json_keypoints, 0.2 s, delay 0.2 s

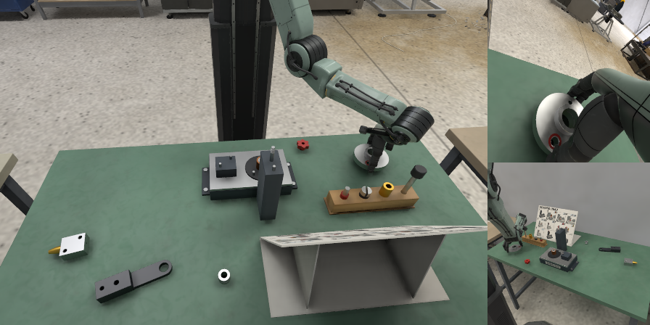R 432 357 31, 0 0 -100, -87 50 0, 104, tips 19 -4 149, 31 119 150, 8 118 150, -13 51 67. Base. Camera 993 -177 677, -67 12 -73, 15 99 2
{"arm": {"points": [431.8, 356.5, 151.3, 485.5, 325.6, 31.3, 378.5, 387.6, 31.2], "thumb": [19.2, -4.3, 148.6], "index": [31.1, 119.2, 150.1], "middle": [7.9, 117.8, 149.8], "ring": [-13.3, 50.8, 67.5]}, "base": [0.0, 0.0, 0.000]}

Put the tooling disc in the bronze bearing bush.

{"arm": {"points": [404.2, 383.2, 173.4, 448.3, 351.0, 53.5, 360.9, 415.6, 53.3], "thumb": [21.4, 44.4, 145.9], "index": [28.9, 95.9, 152.5], "middle": [8.1, 95.7, 148.8], "ring": [-13.3, 50.9, 67.4]}}
